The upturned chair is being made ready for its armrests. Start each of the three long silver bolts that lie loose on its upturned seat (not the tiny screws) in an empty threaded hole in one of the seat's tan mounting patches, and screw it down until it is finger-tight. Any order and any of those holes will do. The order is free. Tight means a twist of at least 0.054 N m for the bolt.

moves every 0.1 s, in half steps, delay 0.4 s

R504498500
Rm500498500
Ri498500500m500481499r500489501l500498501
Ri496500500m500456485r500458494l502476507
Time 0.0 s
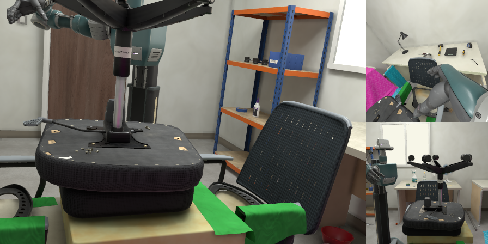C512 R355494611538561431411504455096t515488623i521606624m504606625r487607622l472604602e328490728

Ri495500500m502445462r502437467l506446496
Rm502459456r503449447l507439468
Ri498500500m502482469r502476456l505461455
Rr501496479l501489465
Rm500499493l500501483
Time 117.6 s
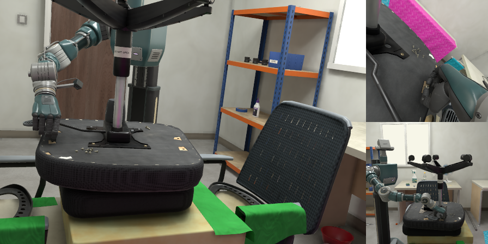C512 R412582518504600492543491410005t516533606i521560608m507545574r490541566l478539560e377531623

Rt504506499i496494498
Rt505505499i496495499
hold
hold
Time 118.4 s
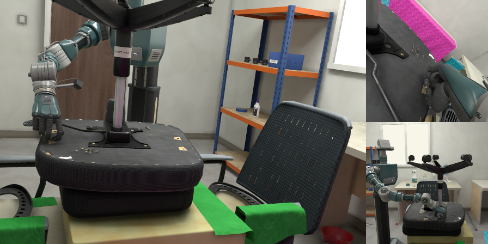C512 R412582518504600492543491410000t511538606i524553608m507545574r490541566l478539560e377531623

Rt505503498i497497498
Rt505504498i499497498
Rt503500500i499501500
Rt502499500i500503500
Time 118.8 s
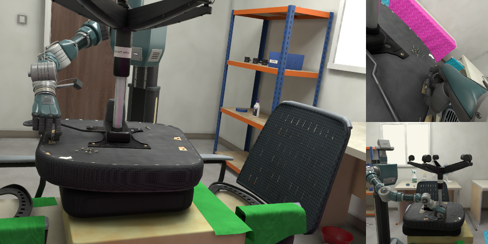C512 R412582518504600492543491410000t514536606i521555608m507545574r490541566l478539560e377531623

Rt501497500i499505500
Rt500498500i501504500
Rt496499500i504502500
Rt492501500i507499500
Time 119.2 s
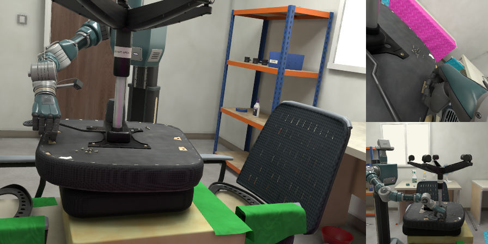C512 R412582518504600492543491410001t518535606i518557608m507545574r490541566l478539560e377531623

Rt490502500i508496500
Rt493503500
Rt498504500i501495499
Rt503505499i497494498
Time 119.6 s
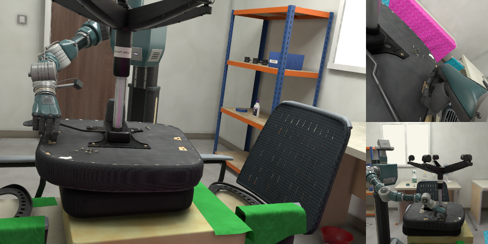C512 R412582518504600492543491410005t516533606i521560608m507545574r490541566l478539560e377531623

Rt505506499i496493498
Rt505504499i497496499
hold
Rt504502499i497498499
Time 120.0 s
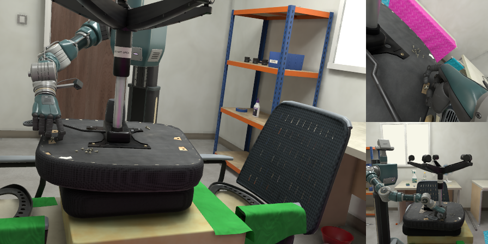C512 R412582518504600492543491410000t508536606i527555608m507545574r490541566l478539560e377531623

Rt505502498i497498498
Ri497498498
Rt505502498i497498498
Rt505503498
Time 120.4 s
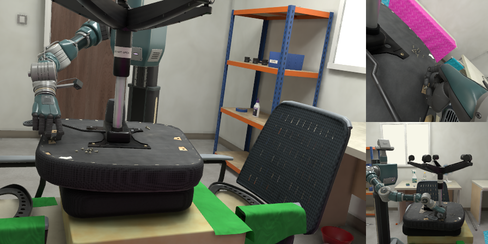C512 R412582518504600492543491410000t511538607i524553608m507545574r490541566l478539560e377531623

Rt505503498i498497498
Rt505504498
Rt502499500i499502500
Rt502498500i500505500
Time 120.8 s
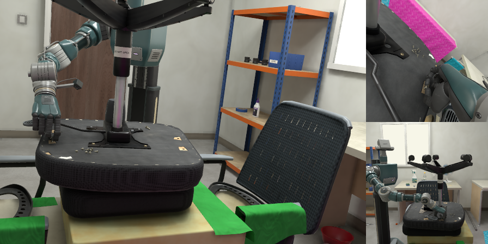C512 R412582518504600492543491410000t514536606i520555608m507545574r490541566l478539560e377531623

Rt501497500
Rt498498500i502503500
Rt493500500i506500500
Rt490502500i508497500
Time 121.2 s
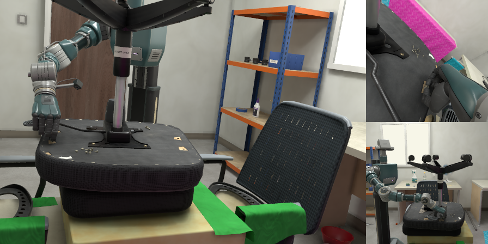C512 R412582518504600492543491410001t517535606i518557608m507545574r490541566l478539560e377531623

Rt491502500i507496500
Rt497503499i503495499
Rt502505499i499494499
Rt505507499i496494498
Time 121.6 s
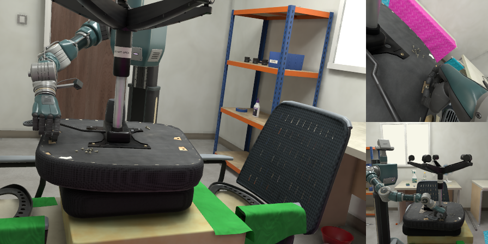C512 R412582518504600492543491410005t514533606i523560608m507545574r490541566l478539560e377531623

Rt505505500
Ri497497499
Rt504502499
Ri497498498
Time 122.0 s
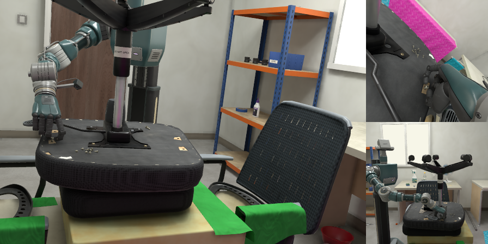C512 R412582518504600492543491410000t509537606i526553607m507545574r490541566l478539560e377531623

Rt505502498i497498498
Rt506502498i497498498
Ri497497498
Rt505503498i498497498
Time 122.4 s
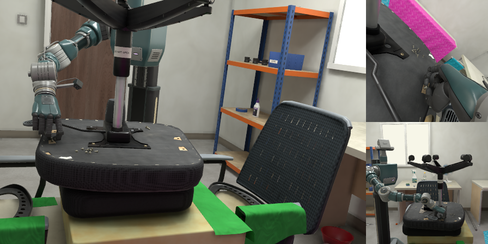C512 R412582518504600492543491410000t512537607i524554608m507545574r490541566l478539560e377531623

R503500503t504504498
Rt502499500i499501500
Rt502498500i499504500
Rt502497500i499505500
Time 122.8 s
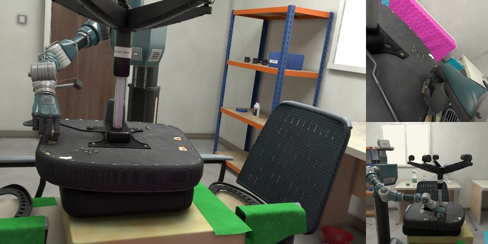C512 R412582518504600492543491410000t515536606i520555608m507545574r490541566l478539560e377531623

Rt499498500i501504500
Rt495499500i505501500
Rt491501500i508498500
Rt491502500i508496500
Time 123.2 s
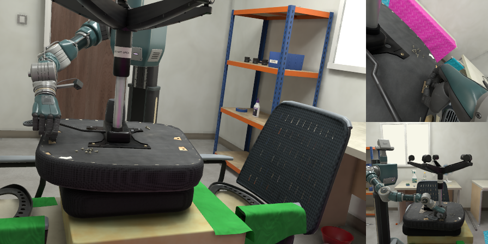C512 R412582518504600492543491410003t518534606i518558608m507545574r490541566l478539560e377531623

Rt494503500i504496500
Rt500505500i500495499
Rt504506499i497494498
Rt505506499i496494498
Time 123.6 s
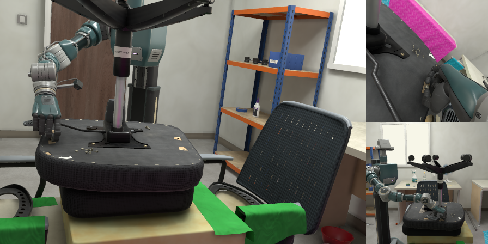C512 R412583518504600492543491410004t512533606i525559608m507545574r490541566l478539560e377532623

Rt504503499
hold
Rt504502498i497498498
Rt505502498
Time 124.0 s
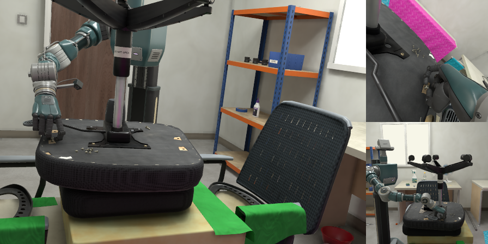C512 R412583518504600492543491410000t510538606i526553607m507545574r490541566l478539560e377532623

Rt505502498i497498498
Rt505503498i497498498
Rt505503498
hold
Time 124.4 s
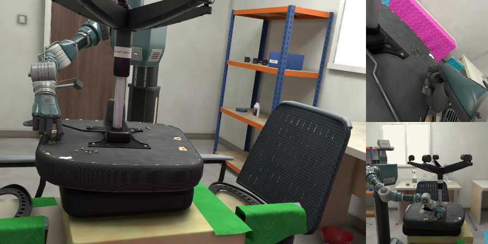C512 R412583518504600492543491410000t512537606i523554608m507545574r490541566l478539560e377531623

Rt504504498
Rt502499500i499502500
Rt502497500i499505500
Rt500497500
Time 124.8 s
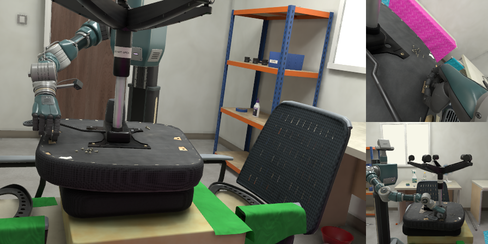C512 R412583518504600492543491410000t516536606i519556608m507545574r490541566l478539560e377531623

Rt497498500i503502500
Rt493500500i507499500
Rt491502500i509497500
Rt493503500i506496500
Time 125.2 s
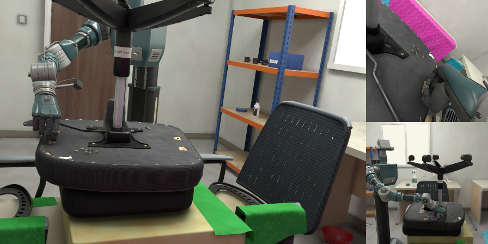C512 R412582518504600492543491410003t518534606i518559608m507545574r490541566l478539560e377531623

Rt497504500i502495500
Rt502505499i498494499
Rt504506499i495494498
Rt504504499
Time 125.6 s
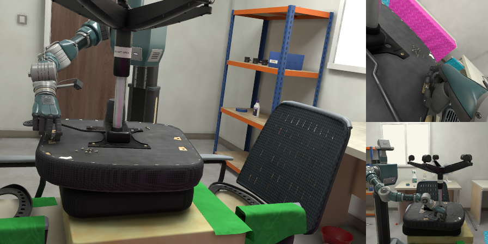C512 R412583518504600492543491410003t510534606i526558608m507545574r490541566l478539560e377531623

Rt504503499
hold
Rt505502499i498498499
Ri497498498
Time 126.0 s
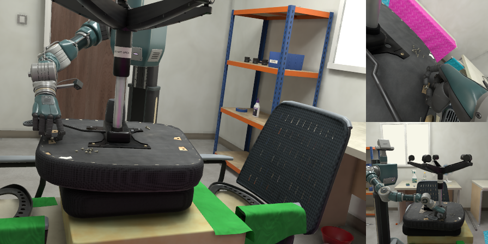C512 R412583518504600492543491410000t510538606i525553608m507545574r490541566l478539560e377532623

Rt506502498i497498498
Ri497497498
Rt505503498
hold
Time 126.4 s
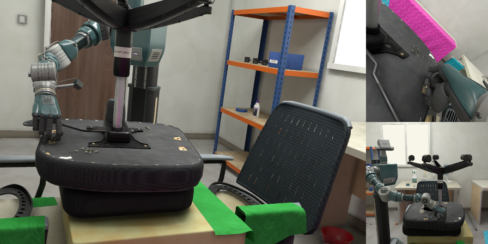C512 R412582518504600492543491410000t513537607i522554608m507545574r490541566l478539560e377531623

Rt502499500i499501500
Rt502498500i500504500
Rt501497499i499505499
Rt499498499i502503499
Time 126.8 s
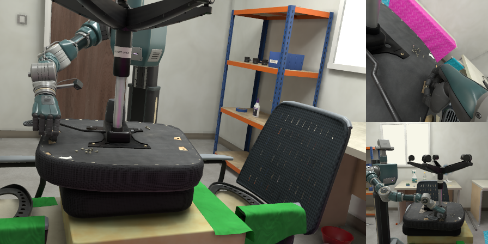C512 R412583518504600492543491410000t516535606i519555608m507545574r490541566l478539560e377531623

Rt494500500i505501500
Rt491501500i508498500
Rt491502500i508496500
Rt495503500i504495500
